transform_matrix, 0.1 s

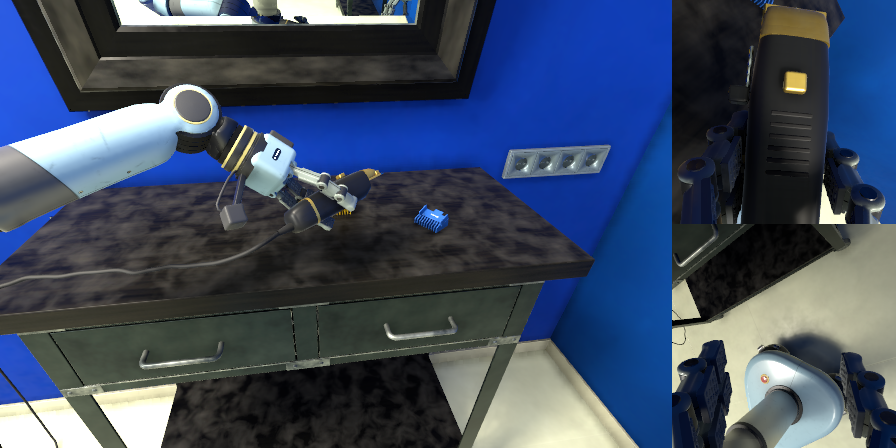R 527 -154 81, 9 47 -88, 35 -84 -41, 75. L 492 313 111, 53 -61 -59, -9 -73 68, 43. Camera 143 54 362, 67 51 -54, 60 -80 0
right matrix: 0.934 0.346 0.093 0.527 0.265 -0.842 0.470 -0.154 0.241 -0.415 -0.878 0.081; gripper: 0.075
left matrix: 0.843 -0.086 0.532 0.492 0.312 -0.727 -0.612 0.313 0.439 0.682 -0.585 0.111; gripper: 0.043

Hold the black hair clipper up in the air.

right matrix: 0.858 0.508 0.074 0.532 0.329 -0.655 0.680 -0.112 0.394 -0.560 -0.729 0.096
left matrix: 0.794 -0.271 0.544 0.507 0.274 -0.640 -0.718 0.253 0.543 0.719 -0.434 0.128; gripper: 0.035
